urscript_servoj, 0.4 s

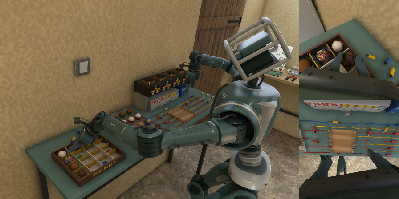R joints 96 72 -80 123 -79 103 -128, 357 -302 177, 0 -1 -100, 0 -100 1, 110. L joints 84 46 -98 72 50 -55 -110, 674 384 45, 60 28 -75, 44 -90 1, 40. Torso joints 375. Base. Camera 51 992 731, 36 -82 -45, -89 -45 10
servoj([1.6785, 1.2602, -1.3877, 2.1435, -1.3865, 1.7996, -2.2359]) # right
rq_move(0) # right
servoj([1.4581, 0.7980, -1.7160, 1.2531, 0.8712, -0.9519, -1.9205]) # left
rq_move(162) # left
set_torso([0.375])
set_base([0.000, 0.000, 0.0000])

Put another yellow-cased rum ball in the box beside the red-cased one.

servoj([1.4524, 0.7966, -1.7169, 1.2500, 0.8661, -0.9469, -1.9159]) # left
rq_move(139) # left
set_base([0.000, 0.000, -0.0003])
